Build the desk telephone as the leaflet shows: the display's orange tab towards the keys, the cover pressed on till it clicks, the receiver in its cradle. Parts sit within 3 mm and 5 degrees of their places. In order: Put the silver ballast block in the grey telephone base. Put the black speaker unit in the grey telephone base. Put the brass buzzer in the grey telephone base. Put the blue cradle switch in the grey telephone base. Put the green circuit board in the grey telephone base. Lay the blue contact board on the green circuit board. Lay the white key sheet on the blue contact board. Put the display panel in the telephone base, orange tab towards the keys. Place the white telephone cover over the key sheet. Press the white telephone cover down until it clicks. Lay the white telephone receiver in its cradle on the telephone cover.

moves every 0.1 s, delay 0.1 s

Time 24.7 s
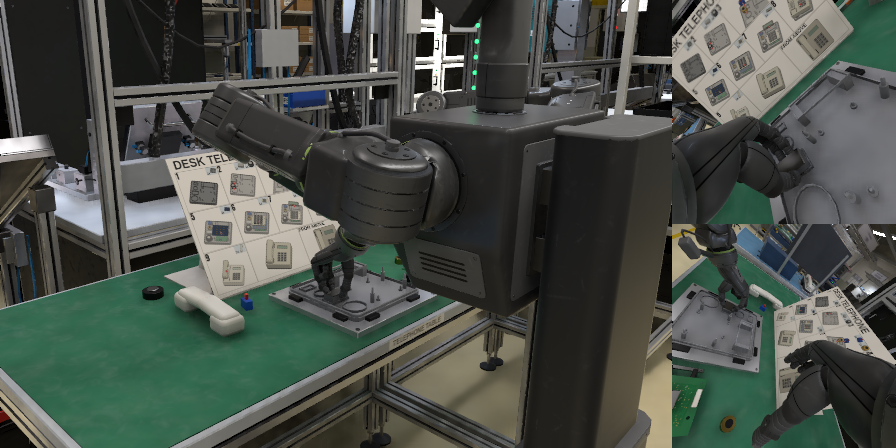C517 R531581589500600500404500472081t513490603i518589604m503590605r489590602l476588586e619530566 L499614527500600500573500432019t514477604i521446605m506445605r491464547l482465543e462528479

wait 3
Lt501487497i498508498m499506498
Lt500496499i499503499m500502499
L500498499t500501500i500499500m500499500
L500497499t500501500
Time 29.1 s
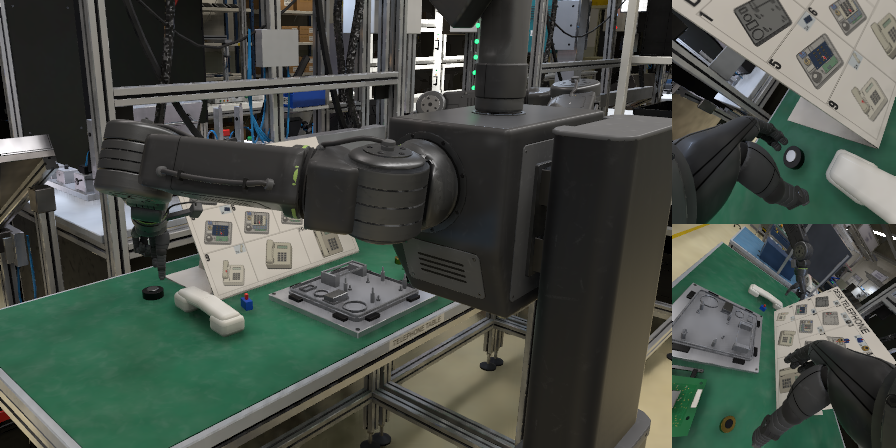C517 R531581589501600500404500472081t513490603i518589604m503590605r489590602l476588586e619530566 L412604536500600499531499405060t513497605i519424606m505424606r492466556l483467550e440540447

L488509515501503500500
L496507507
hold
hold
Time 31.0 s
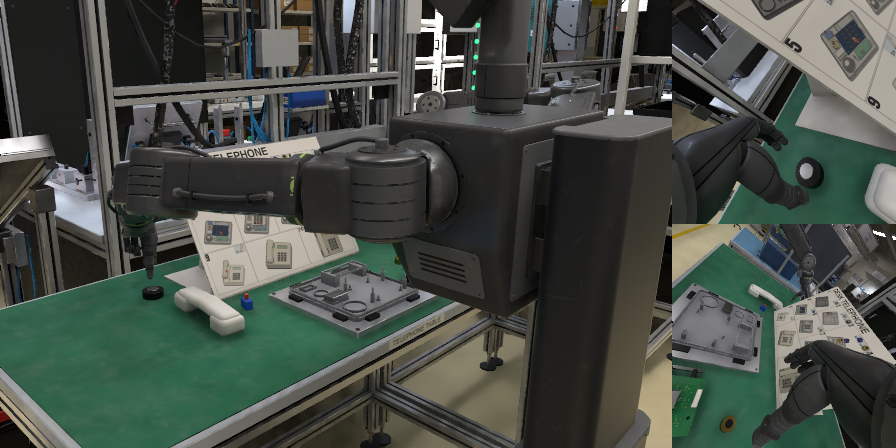C517 R531581589500600500404500472081t513490603i518589604m503590605r489590602l476588586e619530566 L407608542500600500527500404058t513496605i520425606m505425606r492466556l483467550e443545453

L501523500t500501500i500499500m500500499r499500500l499500500
L501528500t500495500i500503500m500504499r500500499l500500499
L501527499t500501500i500501500m500500501r500500501l500500501
L500521498t500495500i500503500m500503500r500499500l501500500
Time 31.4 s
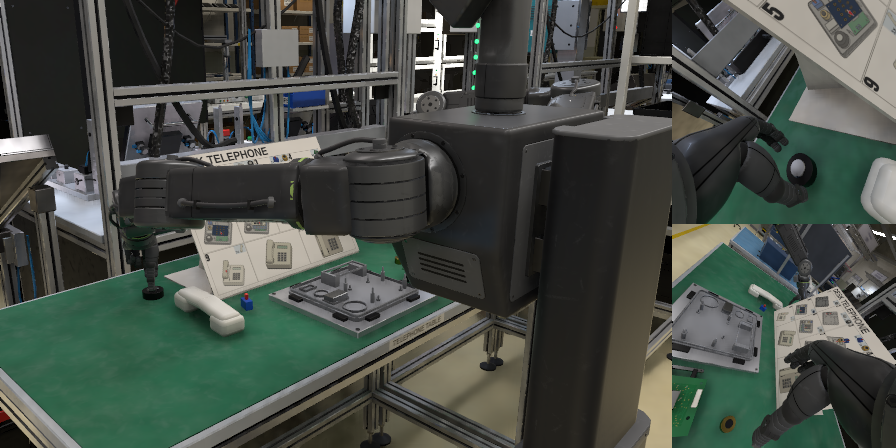C517 R531581589500600500404500472081t513490603i518589604m503590605r489590602l476588586e619530566 L407616542500600500527500404053t513493605i520427606m505428605r492467555l482467550e444551456

L501514498t500502500i500500499m500499501r500500501
Li500499500m500499500
Li500499500
hold
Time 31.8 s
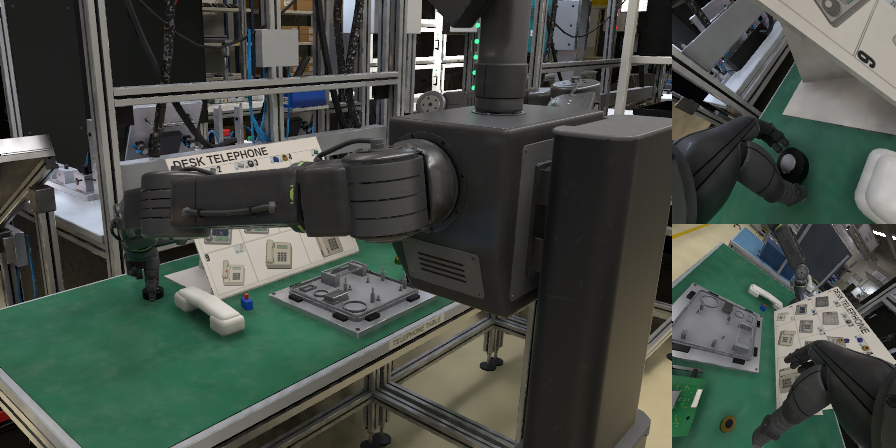C517 R531581589500600500404500472081t513490603i518589604m503590605r489590602l476588586e619530566 L407620542500600500527500404055t513494605i520427605m505427606r492467556l483467550e445553457

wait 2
Lt500497500i500505500m500505500
hold
Li500505500m500505500
Lt500498500i500505500m500505500
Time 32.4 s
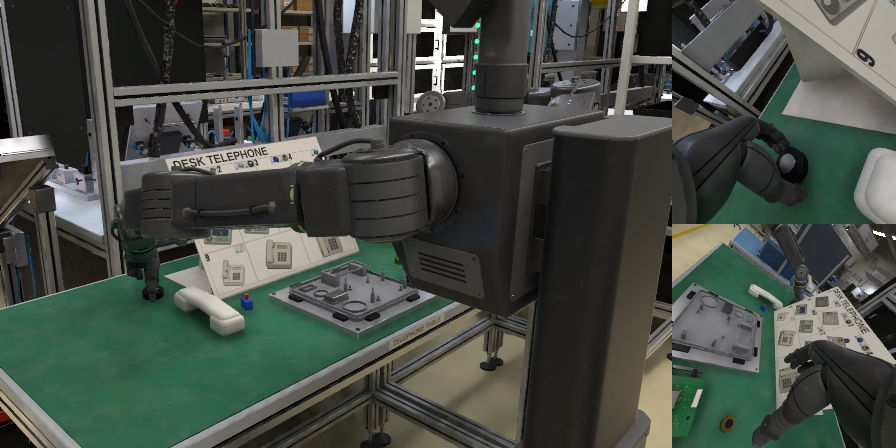C517 R531581589500600500404500472081t513490603i518589604m503590605r489590602l476588586e619530566 L407620542500600500527500404049t513492605i520431605m505431605r492467556l483467550e445553457

Lt500497500i500505500m500505500
Li500505500m500505500
Lt500497500i500505500m500505500
Lt500497500i500505500m500505500
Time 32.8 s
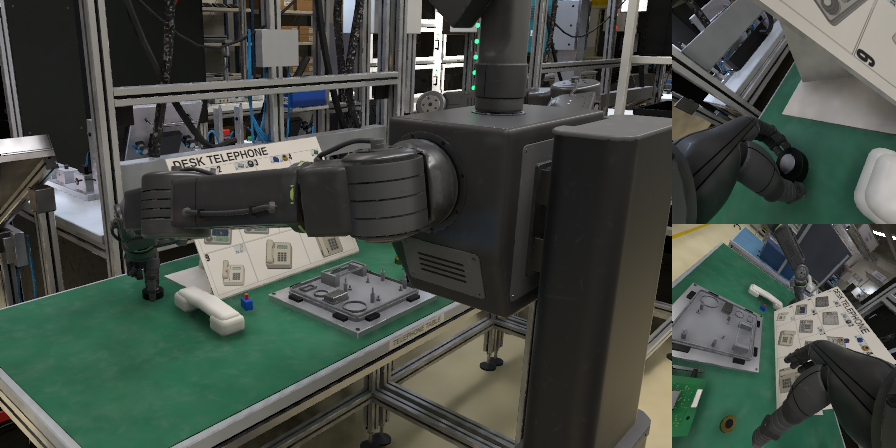C517 R531581589500600500404500472081t513490603i518589604m503590605r489590602l476588586e619530566 L407620542500600500527500404040t513490605i520437605m505437605r492467556l483467550e445553457

Lt500496500i500505500m500505500
Lt500497499i500502499m500502499
Lt501490498i500504499m500504498r500500498l500500499
Lt501482497i499507498m500506497l500500498
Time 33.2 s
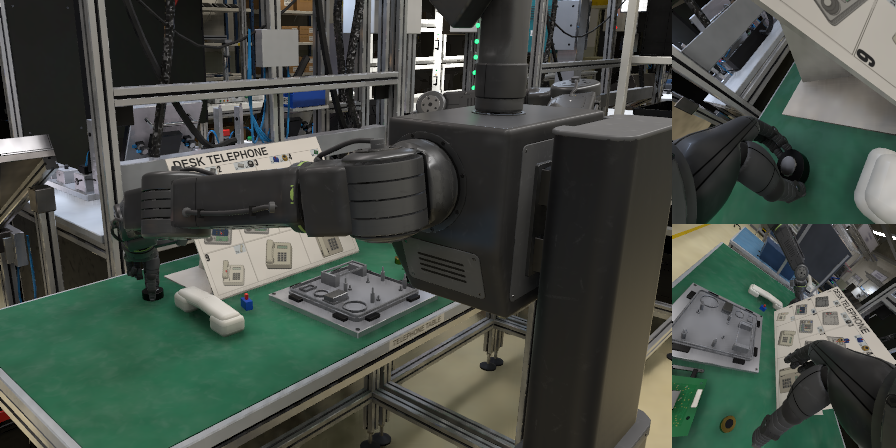C517 R531581589500600500404500472081t513490603i518589604m503590605r489590602l476588586e619530566 L407620542500600500527500404038t513490605i520439605m505440605r492467556l483467550e445553457

L500498498t501481496i499508498m500508497r500500497
L500496498t501481496i499510498m500510497l501500498
L501492498r500500498l501500498
L501487499t501482497r500500498
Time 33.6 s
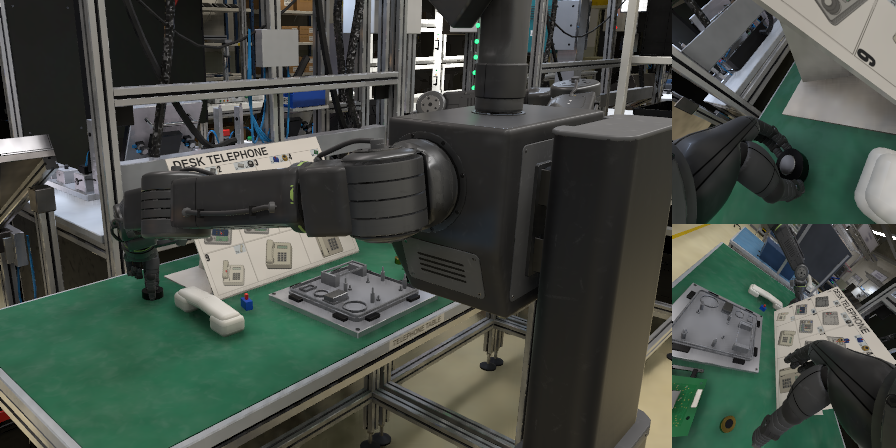C517 R531581589500600500404500472081t513490603i518589604m503590605r489590602l476588586e619530566 L407619542500600500527500404035t513487604i520440605m505440605r492467553l483467548e445553456

L501482499r500500498l500500498e498487500
L501478499
L501478498t501481497r500500498l500500498
L501481498
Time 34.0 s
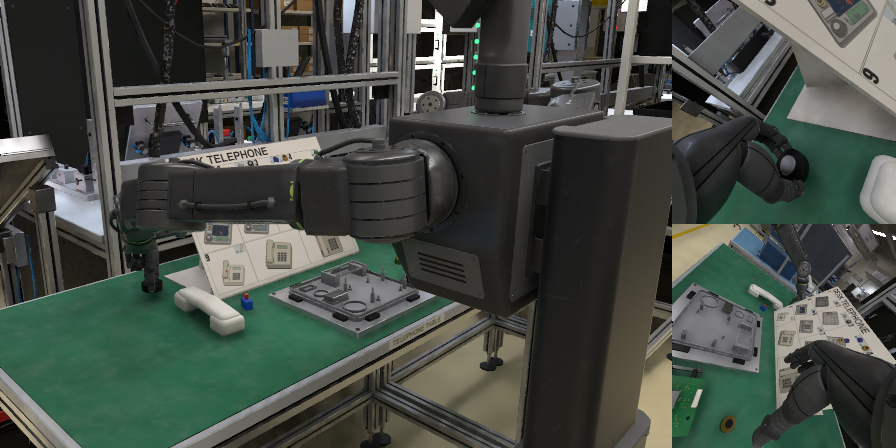C517 R531581589500600500404500472081t513490603i518589604m503590605r489590602l476588586e619530566 L407614543500600500527500404035t513488604i520440605m505440605r492467551l483467546e444548455

L501486498r500500498l500499498
hold
hold
L501498498r499499499l500499499
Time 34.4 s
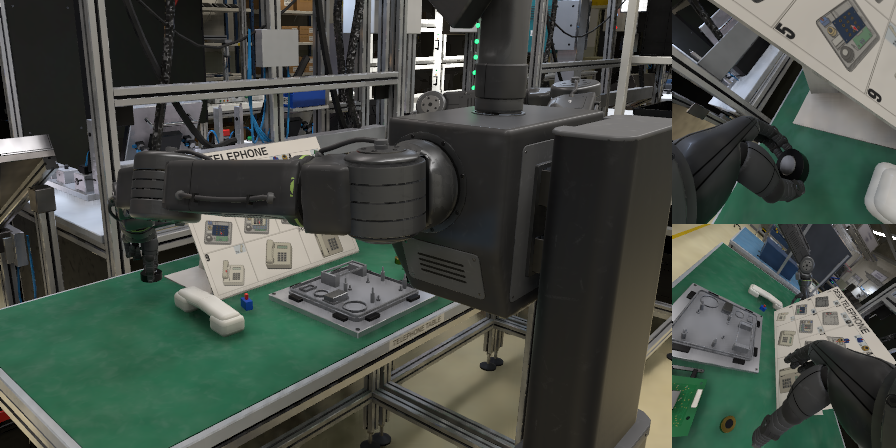C517 R531581589500600500404500472081t513490603i518589604m503590605r489590602l476588586e619530566 L407610542500600500527500404035t513488604i520440605m505440605r492467549l482466544e443546455

hold
hold
R501502499500502500500 L500496498
R502507499500505500500 L501491498m500509498r500499499l500499500
R504518500500511500500e505511499 L503483495
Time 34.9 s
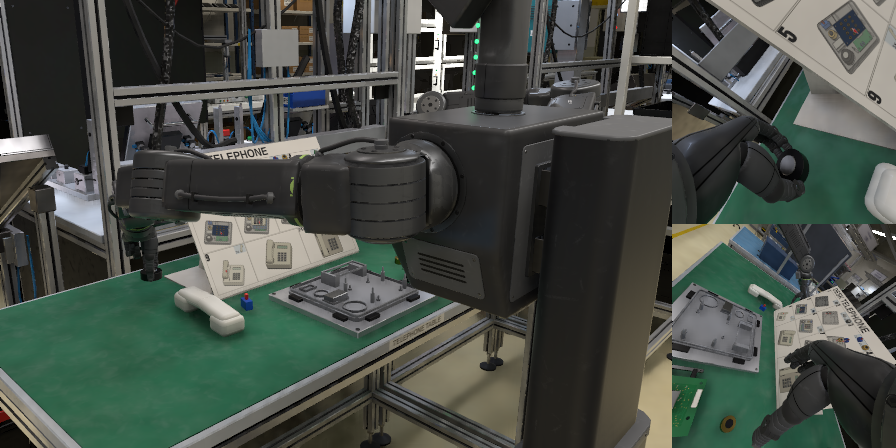C517 R531582589501600500404500474081t513490603i518589604m503590605r489590602l476588586e619530566 L407609542500600500527500404035t513488604i521440605m505440605r491466548l482465543e443546454

R507530501500517500500e510517497 L507477491
R510542503500524500500e514521495 L516475482500501500500
R512550504501529501500e514520494 L525478472500502500500
R511550503501529501500 L535486460t502481497m500509497r500499500
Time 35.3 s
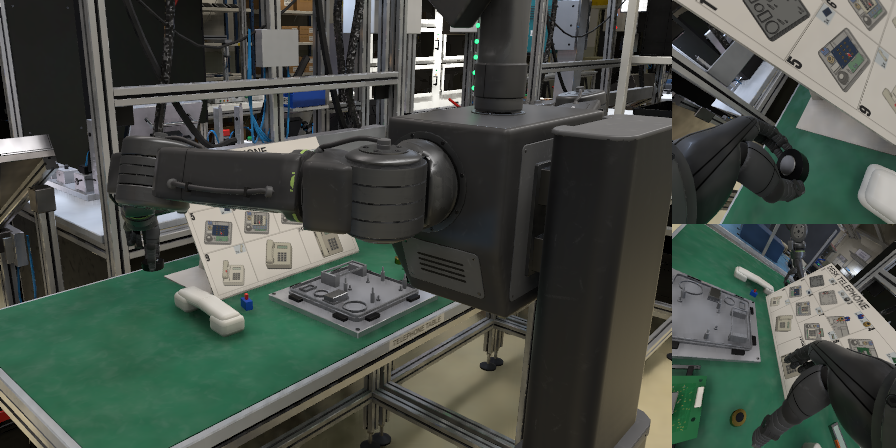C517 R534594590501600499400501497081t513490603i518589604m503590605r489590602l476588586e624536564 L411602538499600500527500404035t513488604i521440605m505440606r491465547l482465543e440539447

R510544502501526501500 L543493452500503499500
R507533501501520501500 L549498446500503499500e492476447
R505521500501513501500 L552501444500503499500
R503511499501507500500 L553502443500503499500
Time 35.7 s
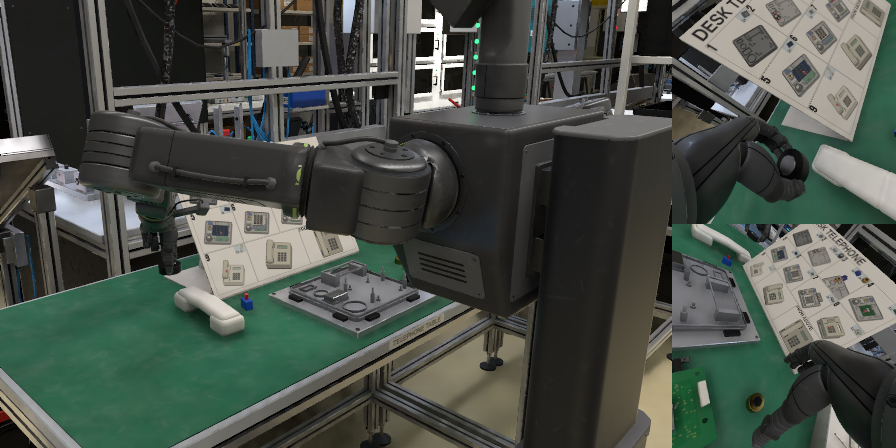C517 R536606591500600500402500522081t513490603i518589604m503590605r489590602l476588586e626540563 L425601523499600500524501403035t513488605i521440605m505440606r492464547l482465543e437530430

L553502444500503498500
L554502446499504498500
R500500499 L554502451499504499500
R500500499500500500500 L557502464e502506474
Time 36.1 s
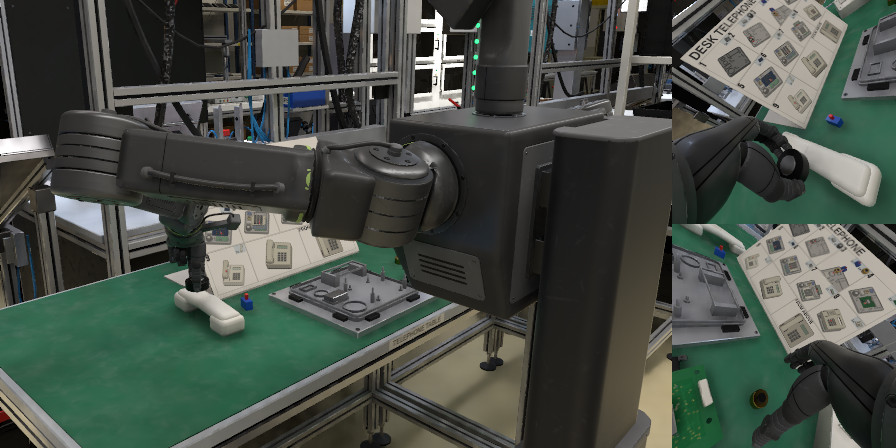C517 R537607591500600500403500524081t513490603i518589604m503590605r489590602l476588586e626540563 L442601505499600500521501402035t513488605i521440605m505440606r492464547l482465543e437530413

L560502478500503499500e500504490
L564502495500503499500
L567503509500504499500
L569503518
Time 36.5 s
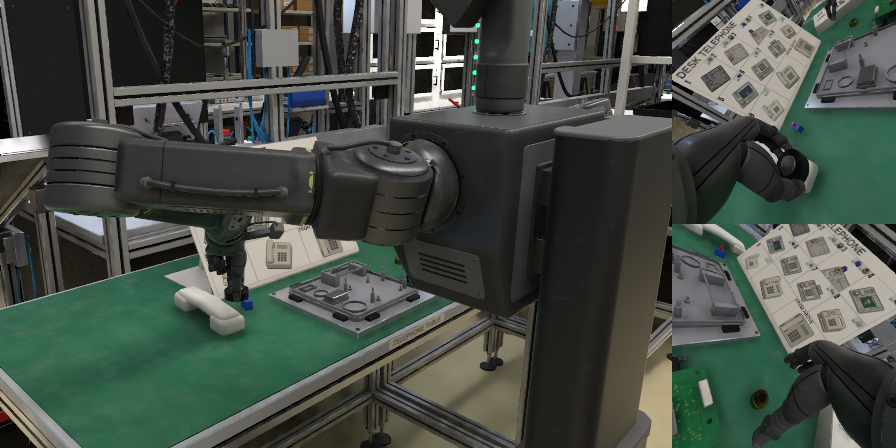C517 R537607591500600500403500524081t513490603i518589604m503590605r489590602l476588586e626540563 L462602502499600500517500402035t513488605i521440605m505440606r492464547l482465543e436532414

L570502523500504499500e499506561
L571501524e505507570
Re500501501 L570501525500503500500
L569502524500503500500
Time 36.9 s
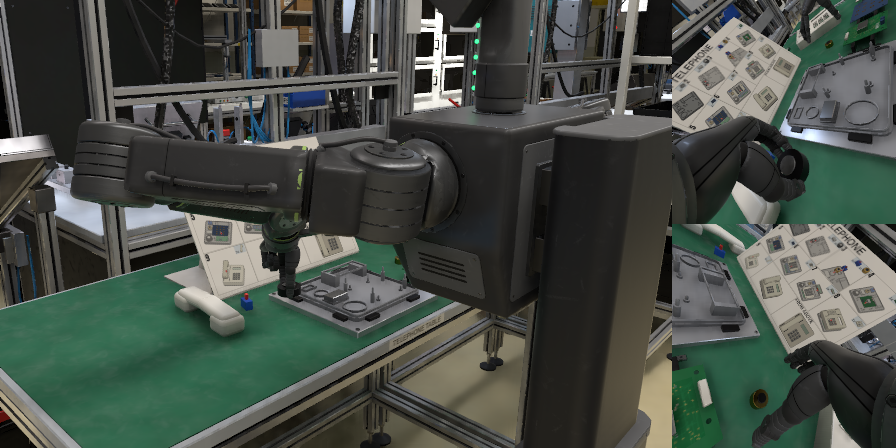C517 R536608592500600500403500524081t513490603i518589604m503590605r489590602l476588586e626540563 L484603510500600500514500401035t513488605i521440605m505440606r492464547l482465543e437534435

L566504523501503500500
L558508520501503499500
L547512516e521516550
Re499499501 L532516510e517516533
